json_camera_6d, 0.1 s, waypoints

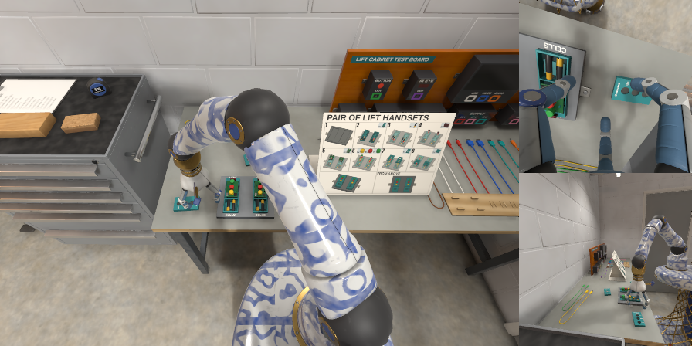R -197 77 839, 0 59 81, -96 -22 16, 87, tips 0 -56 147, 42 24 146, -42 24 146. Base. Camera 795, 0 -58 -82
{"arm": {"position": [-0.197, 0.077, 0.839], "rotation": [-0.271, 0.779, -0.565, -0.963, -0.221, 0.158], "gripper": 0.087, "thumb": [0.000, -0.056, 0.147], "index": [0.042, 0.024, 0.146], "middle": [-0.042, 0.024, 0.146]}, "base": [0.000, 0.000, 0.000]}

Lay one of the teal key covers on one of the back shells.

{"arm": {"position": [-0.250, 0.091, 0.844], "rotation": [-0.427, 0.729, -0.534, -0.904, -0.351, 0.244], "gripper": 0.079, "thumb": [0.000, -0.050, 0.147], "index": [0.037, 0.022, 0.147], "middle": [-0.038, 0.022, 0.147]}, "base": [-0.001, 0.000, 0.000]}
